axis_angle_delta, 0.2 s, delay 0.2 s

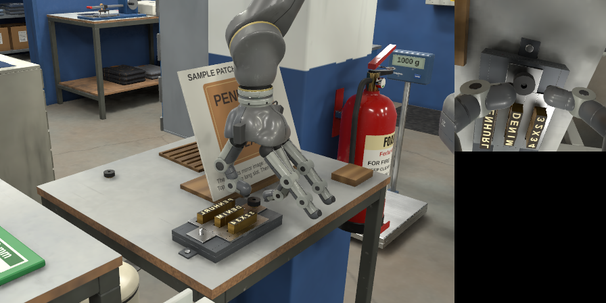R 461 -62 49, -4 2 -100, -90 42 5, 26, tips 0 -26 158, 30 124 157, 0 23 160, -30 124 158. Base. Camera 418 760 446, 11 -93 -35, -99 -12 1

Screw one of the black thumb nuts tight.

position: -0.7 0.5 0.0; rotation: 0.23 0.38 -0.90 11.1; thumb: 0.0 0.0 0.0; index: 0.0 0.0 0.0; middle: 0.0 0.0 0.0; ring: 0.0 0.0 0.0
base: 0.0 0.0 0.0
